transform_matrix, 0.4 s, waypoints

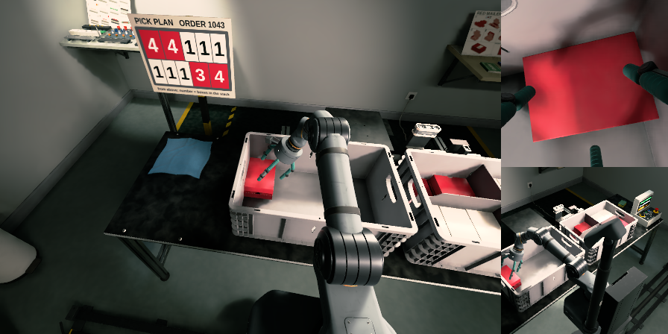R 682 223 85, -1 45 -89, 85 47 23, 128. Base. Head 10 49. Camera 17 182 872, 65 12 -75, 17 -98 0
matrix: -0.519 0.855 -0.008 0.682 0.762 0.467 0.449 0.223 0.388 0.227 -0.893 0.085; gripper: 0.128
base: 0.000 0.000 0.000
head: 0.175 0.848

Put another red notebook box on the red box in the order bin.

matrix: -0.518 0.856 -0.009 0.678 0.774 0.472 0.422 0.208 0.365 0.212 -0.907 0.143
